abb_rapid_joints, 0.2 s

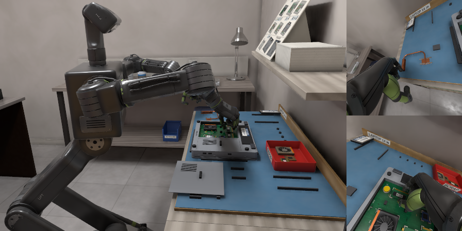R joints 101 7 -112 90 59 -64 118, 548 69 47, 7 29 -95, 96 -28 -1, 13, tips 15 27 124, 15 67 125, 6 43 73, -10 40 65, -22 40 59. L joints 98 79 -98 129 56 -77 73, 427 344 81, -1 1 -100, -94 -34 1, 29, tips 16 -16 107, 16 -78 108, 6 -44 74, -10 -40 66, -21 -39 59. Torso joints 316. Base. Camera 205 -1072 485, 8 95 -31, 100 -9 -3
T_ROB_R: MoveAbsJ [100.9,7.3,-111.7,89.7,58.6,-63.7,118.4], vmax, fine, tool0;
T_ROB_R: g_MoveTo 12.7;
T_ROB_R: Set_thumb [15.1,27.3,124.4];
T_ROB_R: Set_index [14.8,67.0,125.2];
T_ROB_R: Set_middle [6.3,43.1,73.3];
T_ROB_R: Set_ring [-10.2,40.1,65.3];
T_ROB_R: Set_little [-21.6,39.6,58.6];
T_ROB_L: MoveAbsJ [98.5,79.3,-98.4,128.7,56.0,-77.5,73.5], vmax, fine, tool0;
T_ROB_L: g_MoveTo 29.5;
T_ROB_L: Set_thumb [16.4,-16.2,107.1];
T_ROB_L: Set_index [16.1,-77.6,107.6];
T_ROB_L: Set_middle [6.3,-43.6,74.0];
T_ROB_L: Set_ring [-9.8,-40.2,65.9];
T_ROB_L: Set_little [-21.3,-38.6,59.4];
Set_torso [316.4];
Set_base [0.0,0.0,0.0];

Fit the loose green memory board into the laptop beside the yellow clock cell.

T_ROB_R: g_MoveTo 12.5;
T_ROB_R: Set_thumb [15.2,26.7,124.6];
T_ROB_R: Set_index [14.9,66.1,125.2];
T_ROB_R: Set_middle [6.3,43.2,74.1];
T_ROB_R: Set_ring [-10.2,40.1,66.0];
T_ROB_R: Set_little [-21.3,39.5,59.6];
T_ROB_L: g_MoveTo 29.4;
T_ROB_L: Set_thumb [16.3,-16.0,107.2];
T_ROB_L: Set_index [16.2,-77.4,107.6];
T_ROB_L: Set_middle [6.3,-43.7,74.1];
T_ROB_L: Set_ring [-9.9,-40.1,65.7];
T_ROB_L: Set_little [-20.5,-38.7,58.9];
